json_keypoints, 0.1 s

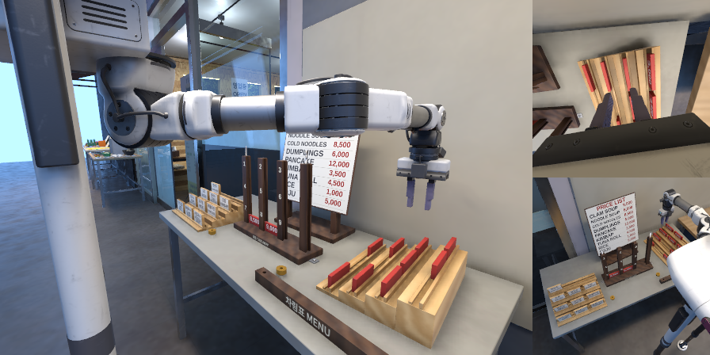R 849 -262 192, 1 0 -100, 16 -99 0, 31. Base. Camera 131 -537 391, 59 79 -18, 80 -60 -1
{"arm": {"points": [848.3, -262.0, 311.9, 845.2, -236.7, 191.9, 853.4, -286.8, 191.9]}, "base": [0.0, 0.0, 0.000]}

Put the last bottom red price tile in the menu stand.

{"arm": {"points": [853.1, -275.7, 261.6, 851.7, -250.9, 141.5, 858.0, -301.2, 141.7]}}
